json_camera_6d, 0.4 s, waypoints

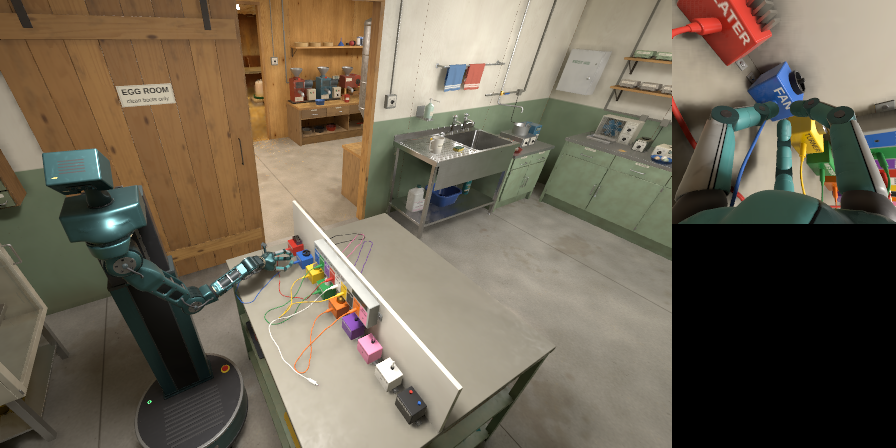R -230 176 1552, 84 -4 55, 55 0 -84, 16, tips 0 -16 150, 15 9 150, -14 8 150. Base. Camera 1943, 3 -83 -56
{"arm": {"position": [-0.230, 0.176, 1.552], "rotation": [-0.031, -0.999, -0.022, 0.547, 0.002, -0.837], "gripper": 0.016, "thumb": [0.000, -0.016, 0.150], "index": [0.015, 0.009, 0.150], "middle": [-0.014, 0.008, 0.150]}, "base": [0.000, 0.000, 0.000]}

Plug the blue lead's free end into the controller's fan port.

{"arm": {"position": [-0.309, 0.179, 1.519], "rotation": [0.115, -0.992, 0.048, 0.565, 0.026, -0.825], "gripper": 0.026, "thumb": [0.000, -0.021, 0.152], "index": [0.018, 0.011, 0.153], "middle": [-0.018, 0.010, 0.152]}, "base": [0.000, 0.000, 0.000]}
